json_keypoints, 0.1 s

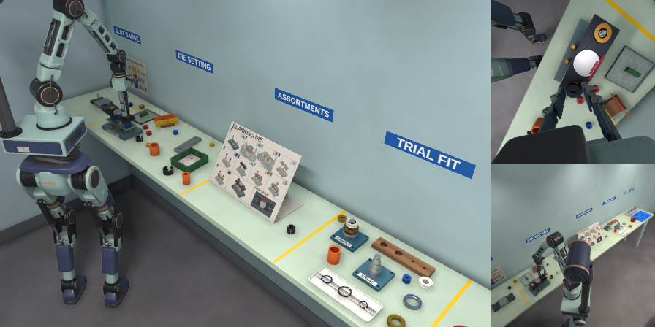R 362 -193 143, 0 0 -100, 100 9 0, 41. Base. Camera -1578 -991 1089, 84 8 -53, 10 -100 0
{"arm": {"points": [361.1, -193.2, 263.1, 331.3, -196.2, 143.0, 391.8, -190.4, 143.2]}, "base": [0.0, 0.0, 0.000]}

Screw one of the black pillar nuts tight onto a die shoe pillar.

{"arm": {"points": [361.1, -193.1, 263.2, 331.2, -194.2, 143.1, 391.9, -192.3, 143.3]}, "base": [-0.1, 0.0, 0.000]}
